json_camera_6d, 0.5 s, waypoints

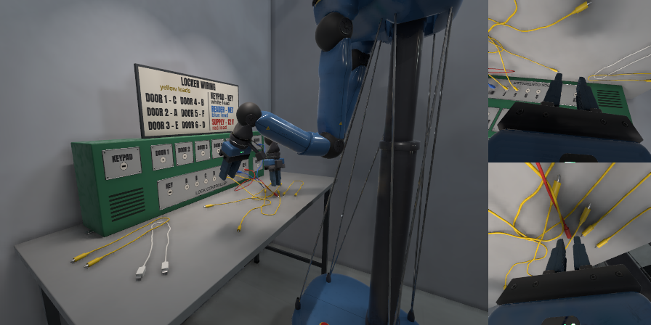R 158 104 1104, 10 99 3, 87 -10 48, 18. L -57 41 771, -32 82 48, -70 14 -70, 30. Base. Camera 1157, -2 -99 -17
{"right": {"position": [0.158, 0.104, 1.104], "rotation": [-0.483, 0.017, 0.875, 0.870, -0.101, 0.482], "gripper": 0.018}, "left": {"position": [-0.057, 0.041, 0.771], "rotation": [0.642, 0.559, -0.526, -0.696, 0.137, -0.704], "gripper": 0.030}, "base": [0.000, 0.000, 0.000]}

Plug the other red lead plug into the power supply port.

{"right": {"position": [0.163, 0.125, 1.097], "rotation": [-0.534, 0.107, 0.839, 0.832, -0.113, 0.543], "gripper": 0.018}, "left": {"position": [-0.058, 0.041, 0.771], "rotation": [0.644, 0.554, -0.527, -0.695, 0.138, -0.705], "gripper": 0.030}, "base": [0.000, 0.000, 0.000]}
